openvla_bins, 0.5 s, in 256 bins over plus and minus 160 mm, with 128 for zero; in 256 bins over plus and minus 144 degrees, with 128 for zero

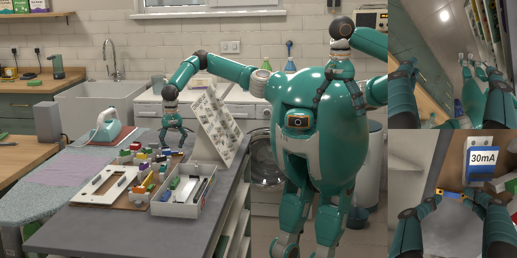R -88 72 2085, 5 95 30, -97 12 -19, 41, tips 0 -29 146, 12 29 147, -12 29 147. L 432 -65 1442, 4 95 30, -73 -18 66, 126, tips 0 75 145, 12 -74 147, -12 -74 147. Base. Camera 1647, -5 -95 -30

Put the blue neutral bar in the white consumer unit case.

128 142 133 128 128 128 82 128 128 128 128 127 128 128 128 128 128 128 128 128 128 128 255 128 128 128 128 128 128 128 128 128 128 128 128
